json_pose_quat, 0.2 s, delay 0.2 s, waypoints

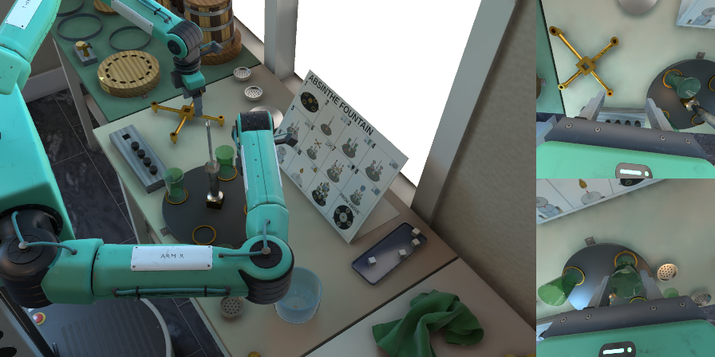R 585 -84 116, 0 0 -100, 0 -100 0, 54. L 545 220 171, 0 0 -100, 0 -100 0, 74. Base. Camera 197 -875 1174, 31 57 -76, 89 -46 1
{"right": {"position": [0.585, -0.084, 0.116], "rotation": [0.000, -1.000, 0.001, 0.000], "gripper": 0.054}, "left": {"position": [0.545, 0.220, 0.171], "rotation": [0.000, -1.000, 0.002, -0.002], "gripper": 0.074}, "base": [0.000, 0.000, 0.000]}

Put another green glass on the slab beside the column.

{"right": {"position": [0.586, -0.086, 0.115], "rotation": [0.001, -1.000, 0.001, -0.001], "gripper": 0.050}, "left": {"position": [0.545, 0.219, 0.171]}, "base": [0.000, -0.001, 0.000]}
